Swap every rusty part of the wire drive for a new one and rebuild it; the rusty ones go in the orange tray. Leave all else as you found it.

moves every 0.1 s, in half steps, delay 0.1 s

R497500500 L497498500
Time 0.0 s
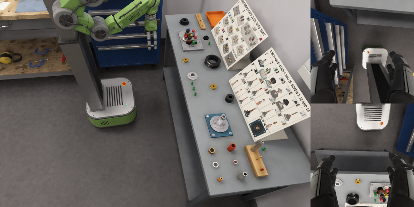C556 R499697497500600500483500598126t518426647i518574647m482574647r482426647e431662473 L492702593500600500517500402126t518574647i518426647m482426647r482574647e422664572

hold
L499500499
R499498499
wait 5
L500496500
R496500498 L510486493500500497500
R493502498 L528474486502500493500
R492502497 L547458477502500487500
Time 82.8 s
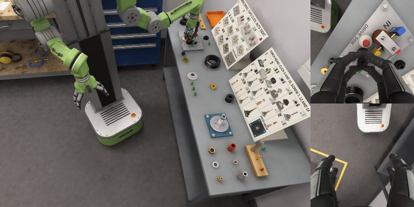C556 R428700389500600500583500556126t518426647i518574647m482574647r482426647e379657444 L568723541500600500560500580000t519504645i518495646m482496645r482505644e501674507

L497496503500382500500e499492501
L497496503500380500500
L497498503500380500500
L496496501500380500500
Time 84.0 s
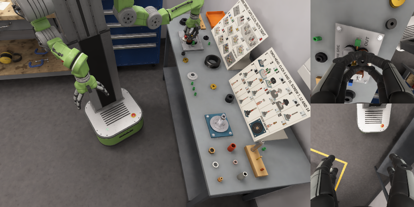C556 R428699389500600500583500556126t518426647i518574647m482574647r482426647e379657444 L569723541500600500409500459000t519504645i518495646m482496645r482505644e500666507

L494498500499380499500e499490501
L494498500499382499500
L496498498500380500500
L496498498500380500500r500459466
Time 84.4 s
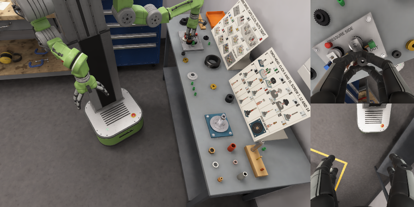C556 R428699389500600500583500556126t518426647i518574647m482574647r482426647e379657444 L569723542501600500473500404000t519504645i518495646m482496645r482505644e499663507

L496498498500382500500t499477485i500535474m500533476r500468478
L496498498500388500500t499495496i500512492m500511493r500490494
L497498497500428500500t499508501i500493500m500493501r500507502
L499498499499474499500t500509502i500491501m500491502r500509502
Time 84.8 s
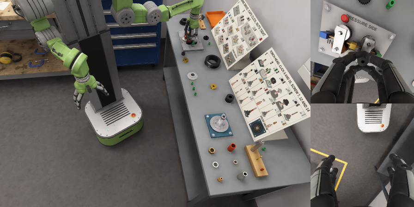C556 R428699389500600500583500556126t518426647i518574647m482574647r482426647e379657444 L568723542500600500561500421000t519506645i518495645m482495645r482505644e499658506

Lt500508502m500492502
L499498499500508500500t500506501r500508502
L499498499500550500500r500503501e500514500
L499498499500594500500
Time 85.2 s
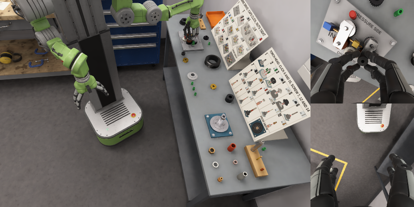C556 R428699389500600500583500556126t518426647i518574647m482574647r482426647e379657444 L568723541500600500563500422011t519514647i518487647m482487647r482513646e499658506

L497498500500616500500t500499500
L497498500500618500500t500499500
L497500500500618500500
L497498500501620499500
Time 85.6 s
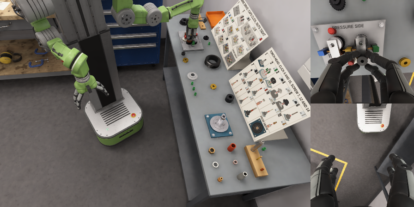C556 R428699389500600500583500556126t518426647i518574647m482574647r482426647e379657444 L568723541500600500492500400012t519514646i518486647m482486647r482514647e499661507

L499498501501620499500
L497498500500620500500
Re500498500 L499498499500620500500e504520502
L499498499500618500500
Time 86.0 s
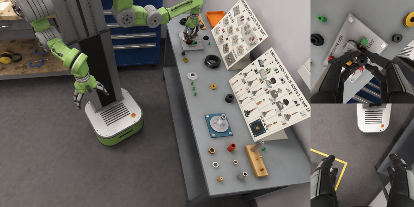C556 R428699389500600500583500556126t518426647i518574647m482574647r482426647e379657444 L568723541500600500418500443012t519514646i518486647m482486647r482514647e499664506

L499498501500618500500
L497498500500620500500
L497500500500620500500
L499498499500620500500
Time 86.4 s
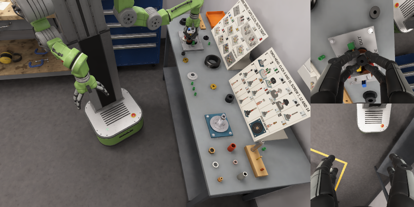C556 R428699389500600500583500556126t518426647i518574647m482574647r482426647e379657444 L568723541500600500403500526012t519514646i518486647m482486647r482514647e500668507

L500498500501620499500
L497498500501618499500
L497498500500618500500
L497498500500620500500
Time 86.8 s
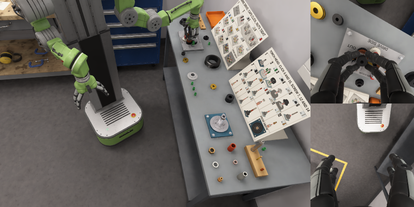C556 R428699389500600500583500556126t518426647i518574647m482574647r482426647e379657444 L568723541501600500458500591012t519514646i518486647m482486647r482514647e500671507

L497498500501620499500
Re500498500 L497498500501618499500e503520500
L499498499500618500500
L499498499501620501500
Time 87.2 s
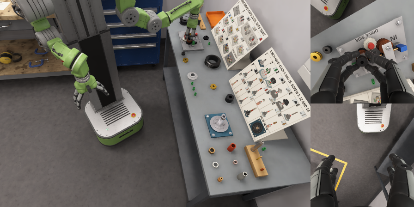C556 R428699389500600500583500556126t518426647i518574647m482574647r482426647e379656444 L568723542501600500553500585012t519514646i518486647m482486647r482514647e501675507

L497500500501620499500
L497498500501618499500t500498500i500503500m500503500r500497500
L497498500500618500500t500496500i500505500m500505500r500494500
L499498499500612500500t500496500i500505500m500506500
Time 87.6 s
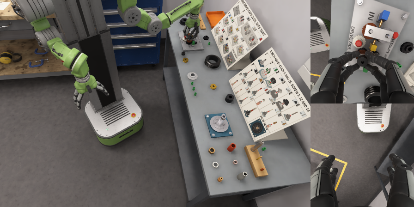C556 R428699389500600500583500556126t518426647i518574647m482574647r482426647e379656444 L568723542500600500597499525011t519513646i518487647m482487647r482514647e501676507

L500498500500572500500t500496501i500505500m500506500r500494500
Lt500496501i500505500m500506500r500494500
L497498500t500495500i500505499m500501499r500499499
Lt500493497i500510495m500511495r500489495
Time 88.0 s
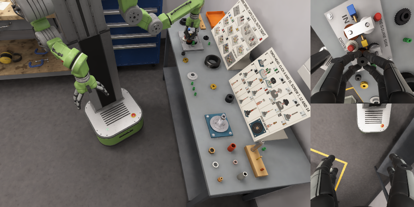C556 R428699389500600500583500556126t518426647i518574647m482574647r482426647e379656444 L568723541500600500596500471001t519509647i518492647m482492647r482509648e502677508

L497500500500492500500t500483490i500526485m500526484r500473484
L497498500500452500500t499481488i500528482m500529482r500470482
L499496499501408499500t499484491i500524486m500525486r500475486
L500496500501384499500t499486493i500522488m500523488r500478488
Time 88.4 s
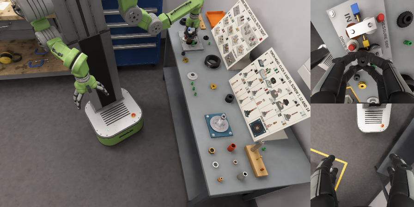C556 R428699389500600500583500556126t518426647i518574647m482574647r482426647e379656444 L568723541500600500599500485000t519505646i518495646m482495646r482505646e501677507

L499496501500380500500r500477488
L499496501499380499500t500485492i500523487m500524487r500477487
L499496501500380500500e500492500
L499496501500382500500t500486493i500522488m500523488r500478488
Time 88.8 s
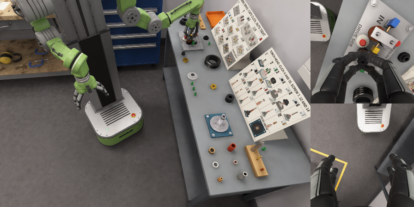C556 R428700389500600500583500556126t518426647i518574647m482574647r482426647e379657444 L568723541500600500568500573000t519505646i518495646m482495646r482505646e501674507

L497498503500382500500t499487493i500521489m500522488r500479489
L497496503500380500500i500520489r500480489
L496496501500380500500
L496498501500380500500i500520490m500521489
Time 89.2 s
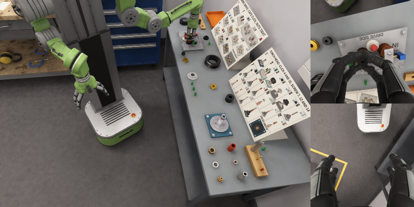C556 R428699389500600500583500556126t518426647i518574647m482574647r482426647e379657444 L569723541500600500499500600000t519505646i518495646m482494646r482505646e500672507

L496498501500380500500t500488494r500481490
L496496501500380500500e500490500
L494498503500380500500
L496498501499380501500i500519490
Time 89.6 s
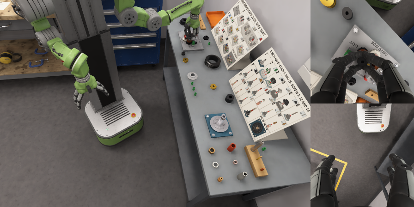C556 R428700389500600500583500556126t518426647i518574647m482574647r482426647e379657444 L569723541500600500422500563000t519505646i518495646m482494646r482505646e500669507

L496498501497380500500
L494498500500382500500
L494498500500380500500
L494498500500380500500e497488500
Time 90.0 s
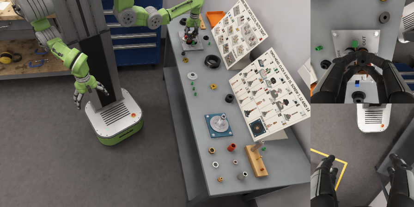C556 R428699389500600500583500556126t518426647i518574647m482574647r482426647e379657444 L569723541500600500402500480000t519505646i518495646m482494646r482505646e500666507

L494498500500380500500
L494498500500380500500
L496498498499380499500
L496498498499380499500e500488500
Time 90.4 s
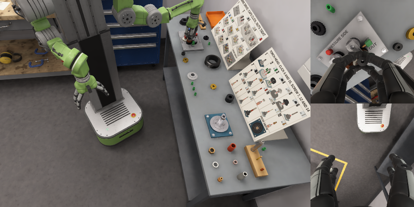C556 R428699389500600500583500556126t518426647i518574647m482574647r482426647e379656444 L569723542500600500453500412000t519505646i518495646m482494646r482505646e500663506

L496498498500382500500m500520490r500482490
L496498498500382500500t499493496i500513493m500514493r500488493
L496498498500388500500t499502499i500501498m500501498r500500498
L497498500500428500500t499508500i500492500m500493500r500508500
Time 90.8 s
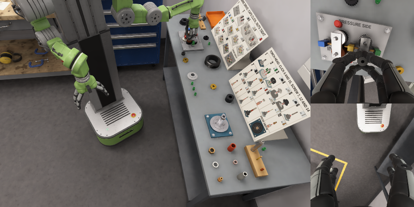C556 R428699389500600500583500556126t518426647i518574647m482574647r482426647e379656444 L568723542500600500537500407000t519505646i518495646m482494646r482505646e499659506

L499496499500482500500t500508501i500491501m500492501r500508501
L500496497499544499500i500492501m500493501r500508501
L499498499500592500500t500505501r500506501e500520500
L497500500500616500500t500501500r500502500
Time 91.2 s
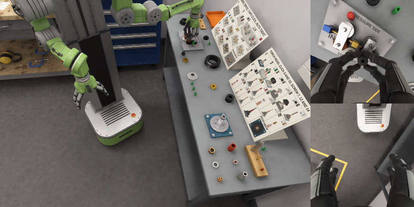C556 R428699389500600500583500556126t518426647i518574647m482574647r482426647e379656444 L568722541500600500553500415010t519513646i518487646m482488647r482512646e499658506

L499500499500620500500
L497498500500620500500
L497498500500620500500
L499498501500618500500
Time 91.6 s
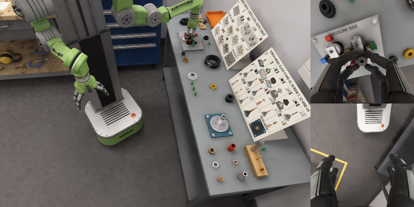C556 R428699389500600500583500556126t518426647i518574647m482574647r482426647e379657444 L568722541500600500470500405013t519515646i518486646m482486647r482514646e499662506

L499498501500618500500
L499498499500620500500
Re500498500 L499498499500620500500e500522500
L497498500500618500500
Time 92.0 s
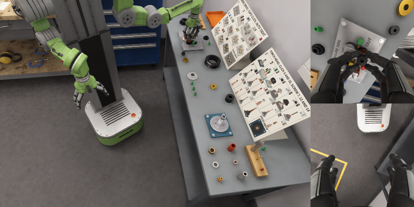C556 R428699389500600500583500556126t518426647i518574647m482574647r482426647e379657444 L568722541500600500408500462013t519515646i518486646m482486647r482514646e500665507

L497498500500618500500
L497500500500620500500
L499498499500620500500
L497498500500620500500
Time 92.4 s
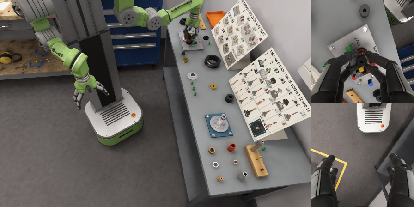C556 R428699389500600500583500556126t518426647i518574647m482574647r482426647e379657444 L568722541500600500411500546013t519515646i518486646m482486647r482514646e500669507

L497498500500620500500
L497498500500618500500
L499498499501618499500
L499500499501620499500
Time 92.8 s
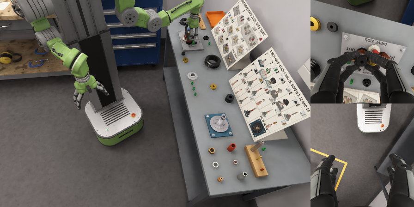C556 R428699389500600500583500556126t518426647i518574647m482574647r482426647e379657444 L568722541500600500479500598013t519515646i518486646m482486647r482514646e500671507

L499498499500620500500
L499498501500620500500
L497498500500620500500
L497498500500618500500
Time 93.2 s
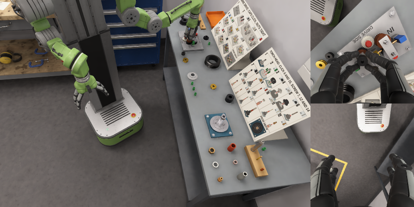C556 R428699389500600500583500556126t518426647i518574647m482574647r482426647e379657444 L568722541500600500562500578013t519515646i518486646m482486647r482514646e501674507

L497498500500618500500t500498500i500502500m500503500r500498500
L497498500501620499500t500495500i500505500m500505500r500496500
L499498499501612499500m500505500r500496500
L499498499500570500500t500495500i500505500m500506500r500496500
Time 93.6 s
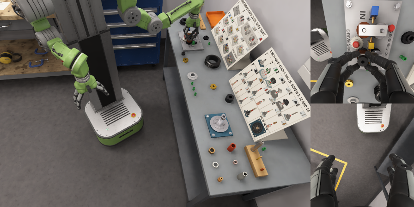C556 R428699389500600500583500556126t518426647i518574647m482574647r482426647e379657444 L568722542500600500600500503010t519513646i518487646m482488647r482513646e501676507

L497498500500526500500t500495500i500505500m500506500r500495500
Li500505500m500505500
L497498500500500500500i500503500m500502499r500499500
L497500500500492500500t500495497i500507496m500509495r500492496
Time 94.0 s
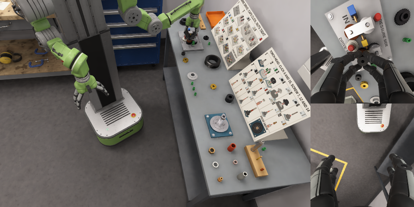C556 R428699389500600500583500556126t518426647i518574647m482574647r482426647e379657444 L568722541500600500596500472000t519508647i518492647m482493648r482510647e501677507

L497500500500452500500t500490494i500514492m500516491r500485492
L499498499500406500500t499487493i500519490m500520489r500480490e500498500
L500496500500384500500i500517491r500482491
L499496501499380499500
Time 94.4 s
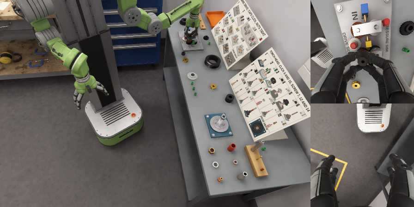C556 R428700389500600500583500556126t518426647i518574647m482574647r482426647e379657444 L568723541500600500600500505000t519506645i518495645m482496645r482507645e501676507

L499496501499380499500r500484492
L499496501500380500500t500490495m500515492
L499496501500380500500
L499496501500380500500i500514493
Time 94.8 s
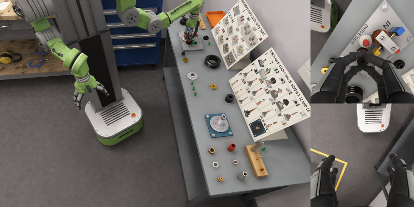C556 R428699389500600500583500556126t518426647i518574647m482574647r482426647e379657444 L568723541500600500560500580000t519504645i518498644m482498644r482504645e501674507

Re500498500 L497496503500380500500e500492500
L496496501500380500500
L496496501500380500500r500485492
L496496501500380500500
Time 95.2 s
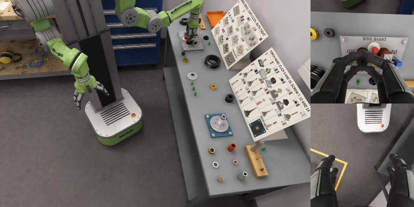C556 R428699389500600500583500556126t518426647i518574647m482574647r482426647e379657444 L569722541500600500476500597000t519503645i518497645m482498645r482504645e500672507

L496496501499382499500t499490495m500517491
L496498501499382499500i500516492
L496498501500380500500
L496498501500380500500r500484492e500488500
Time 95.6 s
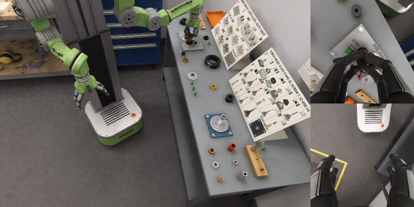C556 R428699389500600500583500556126t518426647i518574647m482574647r482426647e379657444 L569722541501600500410501545000t519503645i518497645m482497645r482504645e500668507

L496498501500380500500t499490495i500516491
L494498500500380500500
L494498500500380500500t499489495r500484491
L494498500499380499500m500518490e500488500
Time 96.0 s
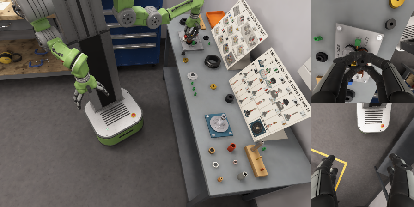C556 R428700389500600500583500556126t518426647i518574647m482574647r482426647e379657444 L569722541500600500409500459000t519503645i518497645m482497645r482504645e500665507

L494498500499382499500
L497498500500380500500
L497498500499382501500
L496498498500380500500e500486500
